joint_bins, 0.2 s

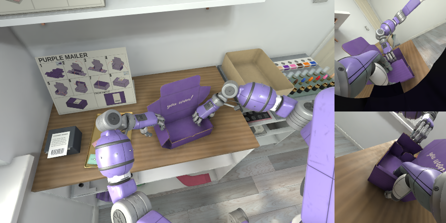R joints 110 34 -80 75 108 -65 -55, 580 -78 817, 0 0 -100, 5 100 0, 21, tips 15 29 124, 21 65 125, 4 65 125, -13 65 122. L joints 94 34 -28 67 98 -97 -61, 583 177 916, -3 -27 -96, -7 96 -26, 41, tips 15 -19 124, 21 -74 126, 4 -75 126, -12 -75 122. Torso joints 320. Base. Camera 253 271 1548, 52 -24 -82, -41 -91 0

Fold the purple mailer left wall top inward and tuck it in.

128 128 128 128 128 128 128 60 128 128 128 128 128 128 128 128 128 128 128 128 136 118 115 135 114 126 134 111 128 128 128 128 128 128 128 128 128 128 128 128 128 128 128 128
